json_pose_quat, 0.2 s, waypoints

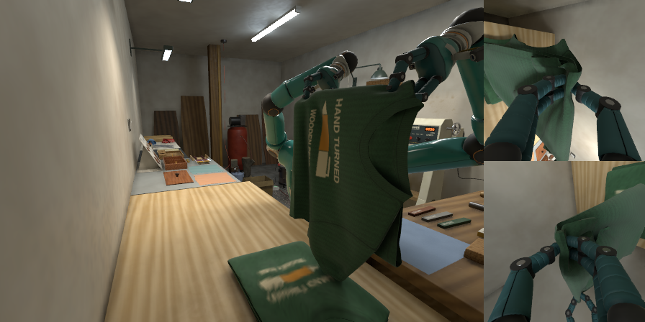R 400 190 505, 86 6 -51, -51 31 -81, 4, tips 0 -12 145, 12 9 145, -12 10 146. L 463 436 505, 80 -22 -56, 54 -15 83, 3, tips 0 15 146, 12 -4 146, -12 -5 145. Base. Camera 970 621 474, -59 -78 -21, -80 60 0
{"right": {"position": [0.400, 0.190, 0.505], "rotation": [0.414, -0.524, 0.695, -0.268], "gripper": 0.004, "thumb": [0.000, -0.012, 0.145], "index": [0.012, 0.009, 0.145], "middle": [-0.012, 0.010, 0.146]}, "left": {"position": [0.463, 0.436, 0.505], "rotation": [0.371, 0.704, 0.535, 0.283], "gripper": 0.003, "thumb": [0.000, 0.015, 0.146], "index": [0.012, -0.004, 0.146], "middle": [-0.012, -0.005, 0.145]}, "base": [0.000, 0.000, 0.000]}

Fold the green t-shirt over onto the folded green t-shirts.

{"right": {"position": [0.422, 0.186, 0.475], "rotation": [0.383, -0.534, 0.709, -0.256], "gripper": 0.000, "thumb": [0.000, 0.012, 0.132], "index": [0.012, -0.009, 0.137], "middle": [-0.012, -0.009, 0.137]}, "left": {"position": [0.485, 0.432, 0.475], "rotation": [0.371, 0.705, 0.536, 0.281], "gripper": 0.000, "thumb": [0.000, -0.011, 0.131], "index": [0.012, 0.017, 0.135], "middle": [-0.012, 0.012, 0.136]}, "base": [0.000, 0.001, 0.001]}
